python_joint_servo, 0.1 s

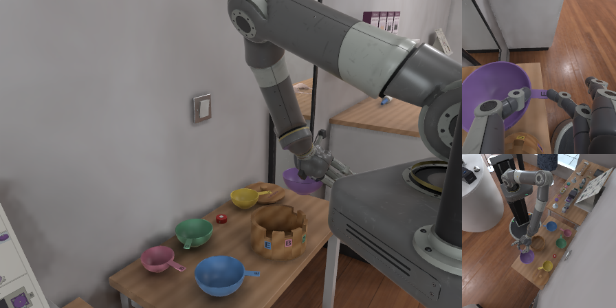R joints -34 62 -40 114 -59 11 -136, 593 -185 177, 24 -63 -74, -93 -37 2, 29, tips 0 -27 175, 30 96 176, 0 25 177, -30 96 176. Torso joints 951. Base. Camera -271 518 678, 86 -37 -35, -40 -92 -2
arm.servo_j([-0.585, 1.077, -0.694, 1.986, -1.030, 0.195, -2.366])
arm.gripper.move(0.029)
arm.move_thumb(0.000, -0.027, 0.175)
arm.move_index(0.030, 0.096, 0.176)
arm.move_middle(0.000, 0.025, 0.177)
arm.move_ring(-0.030, 0.096, 0.176)
torso.move(0.951)
base.move(0.000, 0.000, 0.000)

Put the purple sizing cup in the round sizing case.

arm.servo_j([-0.775, 1.161, -0.874, 2.095, -1.023, -0.055, -2.218])
arm.gripper.move(0.014)
arm.move_thumb(0.000, -0.008, 0.169)
arm.move_middle(0.000, -0.005, 0.165)
